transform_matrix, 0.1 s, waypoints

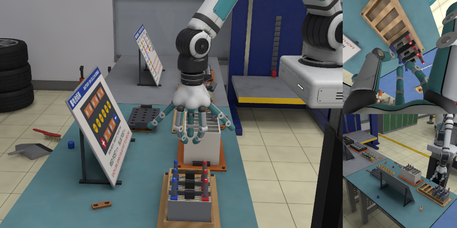R 489 237 228, 0 0 -100, 9 100 0, 30, tips 0 -23 147, 113 -37 129, 14 19 146, -14 19 146, -111 -36 131. Base. Camera 587 1311 684, -4 -94 -34, -100 4 1
matrix: -0.996 0.087 0.000 0.489 0.087 0.996 -0.001 0.237 -0.001 -0.001 -1.000 0.228; gripper: 0.030; thumb: 0.000 -0.023 0.147; index: 0.113 -0.037 0.129; middle: 0.014 0.019 0.146; ring: -0.014 0.019 0.146; little: -0.111 -0.036 0.131
base: 0.000 0.000 0.000

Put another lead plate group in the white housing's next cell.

matrix: -0.996 0.087 0.000 0.490 0.087 0.996 0.003 0.237 0.000 0.003 -1.000 0.228; middle: 0.013 0.019 0.147; ring: -0.014 0.018 0.146; little: -0.114 -0.036 0.128
